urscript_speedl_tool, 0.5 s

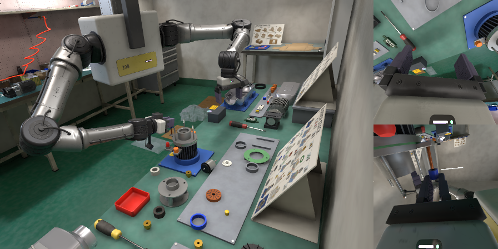R -115 459 947, 63 25 74, -76 0 65, 16. L 159 404 1036, 0 100 0, -93 0 -37, 94. Base. Camera 637, -4 45 89, 100 8 0

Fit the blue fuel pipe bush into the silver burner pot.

speedl(in_tool([0.023, 0.000, 0.006, 0.00, 0.00, 0.00]), a=5) # right
rq_move(255) # right
speedl(in_tool([0.000, 0.000, 0.000, 0.00, 0.00, 0.00]), a=5) # left
rq_move(0) # left
set_base([0.000, 0.000, 0.000])
